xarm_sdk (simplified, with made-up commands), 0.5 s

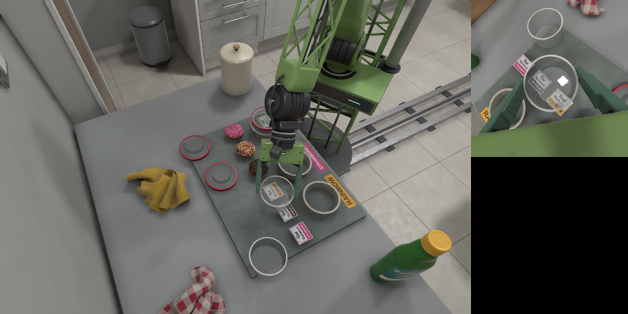R 814 97 108, 58 29 -76, 45 -89 0, 93. Camera 1205 221 834, -48 -32 -82, -55 84 0
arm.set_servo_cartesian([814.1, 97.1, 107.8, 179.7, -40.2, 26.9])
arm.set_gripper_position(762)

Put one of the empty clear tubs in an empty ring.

arm.set_servo_cartesian([740.8, 181.6, 106.1, 180.0, -40.2, 36.8])
arm.set_gripper_position(744)
